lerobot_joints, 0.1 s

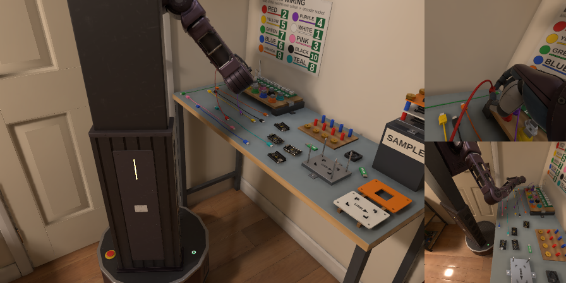R joints -24 38 11 109 22 -22 39, 433 -349 916, 53 18 -83, 83 -33 46, 3, tips 16 29 90, 15 50 92, 6 38 52, -9 36 47, -18 36 43. Torso joints 767. Base. Camera -1053 -221 1446, 85 -4 -53, -4 -100 1
{"j1.pos": -24.1, "j2.pos": 37.7, "j3.pos": 11.3, "j4.pos": 109.4, "j5.pos": 21.8, "j6.pos": -21.9, "j7.pos": 38.9, "grip.pos": 3, "thumb_x.pos": 15.9, "thumb_y.pos": 28.8, "thumb_z.pos": 90.3, "index_x.pos": 15.1, "index_y.pos": 49.8, "index_z.pos": 92.4, "middle_x.pos": 5.6, "middle_y.pos": 38.1, "middle_z.pos": 52.1, "ring_x.pos": -8.9, "ring_y.pos": 35.9, "ring_z.pos": 47.0, "little_x.pos": -18.4, "little_y.pos": 35.5, "little_z.pos": 42.6, "t1.pos": 766.9, "forward.pos": 0.0, "left.pos": 0.0, "turn_left.pos": 0.0}

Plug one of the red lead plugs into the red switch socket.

{"j1.pos": -21.6, "j2.pos": 32.5, "j3.pos": 16.4, "j4.pos": 109.1, "j5.pos": 21.6, "j6.pos": -30.5, "j7.pos": 45.1, "grip.pos": 0, "thumb_x.pos": 17.6, "thumb_y.pos": 45.8, "thumb_z.pos": 79.3, "index_x.pos": 19.1, "index_y.pos": 32.8, "index_z.pos": 80.4, "middle_x.pos": 5.6, "middle_y.pos": 37.4, "middle_z.pos": 52.9, "ring_x.pos": -9.1, "ring_y.pos": 36.2, "ring_z.pos": 47.0, "little_x.pos": -17.9, "little_y.pos": 35.1, "little_z.pos": 42.9, "t1.pos": 767.6, "forward.pos": 0.0, "left.pos": 0.0, "turn_left.pos": 0.0}
